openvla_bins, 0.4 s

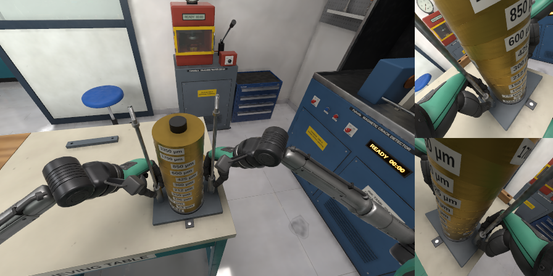R 16 120 497, -20 81 55, -57 -55 62, 12, tips 15 31 124, 23 60 125, 5 56 125, -10 43 56, -22 42 51. L -142 140 472, 22 73 65, -23 69 -69, 12, tips 15 -33 125, 25 -61 126, 6 -59 125, -10 -43 56, -22 -42 51. Base. Camera 1310, 2 -73 -68

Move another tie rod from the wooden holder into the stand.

128 133 132 129 137 137 0 128 128 128 128 128 128 128 128 128 128 128 128 128 128 128 128 128 128 128 128 128 0 128 128 128 128 128 128 128 128 128 128 128 128 128 128 128 128 128 128
